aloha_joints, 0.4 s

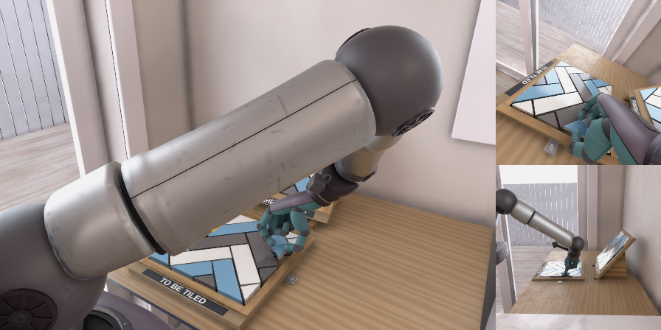R joints 49 66 46 81 -8 65 -88, 503 -66 39, -27 4 -96, 16 99 0, 11, tips 17 28 107, 18 64 108, 7 44 67, -10 42 60, -21 40 55. Torso joints 734. Base. Camera -101 -276 501, 83 38 -40, 42 -91 0
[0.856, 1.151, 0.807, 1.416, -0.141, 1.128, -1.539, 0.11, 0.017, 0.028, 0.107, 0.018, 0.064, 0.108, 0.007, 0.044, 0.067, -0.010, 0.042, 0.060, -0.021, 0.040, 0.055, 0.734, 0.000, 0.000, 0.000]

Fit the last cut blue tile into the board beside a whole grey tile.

[0.852, 1.160, 0.803, 1.416, -0.144, 1.119, -1.541, 0.00, 0.018, 0.030, 0.106, 0.018, 0.060, 0.107, 0.007, 0.044, 0.067, -0.010, 0.042, 0.060, -0.021, 0.040, 0.055, 0.734, 0.000, 0.000, 0.000]
